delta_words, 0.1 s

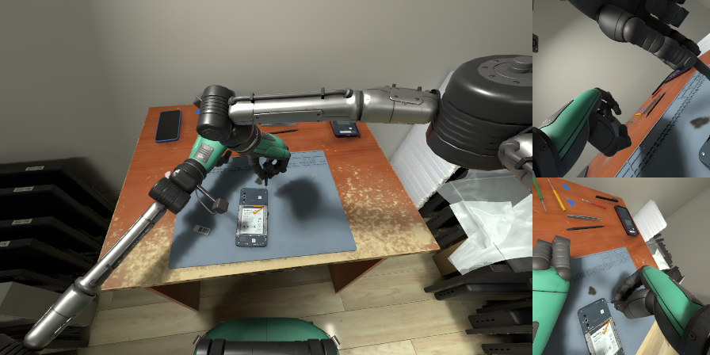R -3 412 323, -2 99 -13, 80 9 59, 0, tips 13 38 124, 21 48 122, 4 54 123, -9 33 67, -19 34 62. L -93 433 434, 26 63 73, -38 76 -52, 10, tips 17 -29 107, 18 -65 108, 6 -43 74, -10 -40 66, -21 -40 60. Base. Head 0 44. Camera 1257, 0 80 60, 100 0 0

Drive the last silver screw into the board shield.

R left 1 up 2 near 1 ccw 14 open 1t498508497i500499500m501495497r500500500l501500500 L right 0 close 1t500500500i500501500m500500500r500500499l500500500 B500500500 E500500
